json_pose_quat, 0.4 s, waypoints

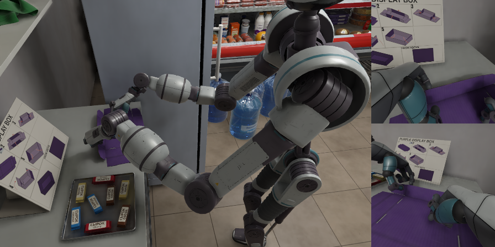R 777 -152 16, -6 45 -89, 92 36 12, 0, tips 51 100 103, 30 68 154, 8 43 95. L 806 9 49, 5 -51 -86, -91 -38 17, 30, tips 24 -22 137, 24 -91 137, 8 -54 93. Base. Camera 276 881 948, 12 -75 -65, -99 -15 -1
{"right": {"position": [0.777, -0.152, 0.016], "rotation": [0.154, -0.536, -0.812, -0.175], "gripper": 0.000, "thumb": [0.051, 0.100, 0.103], "index": [0.030, 0.068, 0.154], "middle": [0.008, 0.043, 0.095]}, "left": {"position": [0.806, 0.009, 0.049], "rotation": [0.208, 0.815, -0.517, 0.162], "gripper": 0.030, "thumb": [0.024, -0.022, 0.137], "index": [0.024, -0.091, 0.137], "middle": [0.008, -0.054, 0.093]}, "base": [0.000, 0.000, 0.000]}

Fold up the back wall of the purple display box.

{"right": {"position": [0.776, -0.149, 0.001], "rotation": [0.157, -0.538, -0.811, -0.167], "thumb": [0.048, 0.100, 0.102], "index": [0.031, 0.082, 0.157]}, "left": {"position": [0.769, -0.002, 0.053], "rotation": [0.220, 0.773, -0.580, 0.134], "gripper": 0.029, "index": [0.024, -0.089, 0.137], "middle": [0.008, -0.054, 0.092]}}
